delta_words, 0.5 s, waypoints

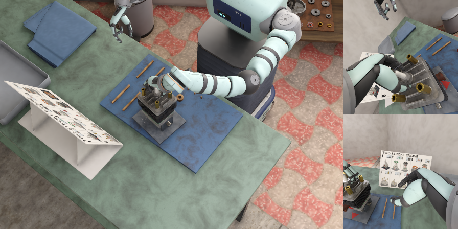R -201 1406 1111, 34 79 -52, -83 0 -56, 19, tips 13 17 105, 13 61 106, 5 37 62. L -82 1480 915, 0 100 1, 86 1 -52, 33, tips 12 -17 104, 20 -62 105, 5 -62 105. Base. Camera 1719, -2 87 48, 100 2 0

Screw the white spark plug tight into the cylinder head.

R right 1 open 1t500501500i500499500m500500500 L right 1 up 1 away 1 ccw 53 close 1t500500500i500500500m501500500 B500500500
